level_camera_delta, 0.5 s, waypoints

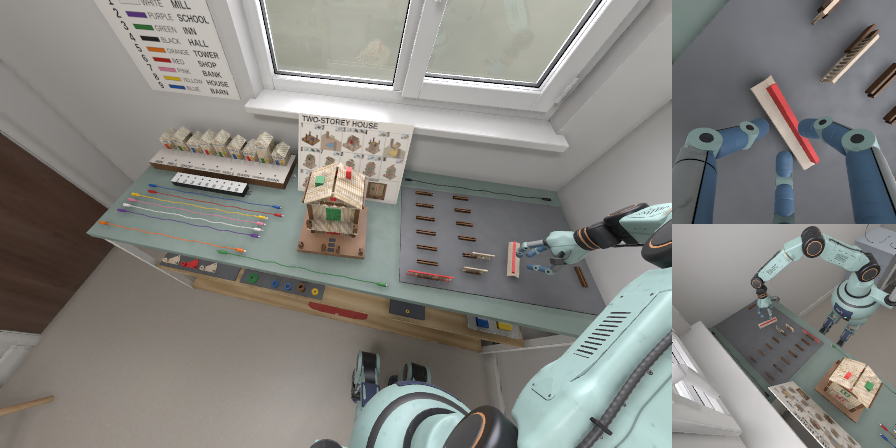R 623 671 302, -24 97 10, -9 -12 99, 34, tips 0 -25 147, 21 12 146, -22 13 147. Base. Camera 1478, 0 84 54, 100 0 0

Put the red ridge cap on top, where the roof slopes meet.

R477497523471502436494t500502500i499500500m501498500 B500500500
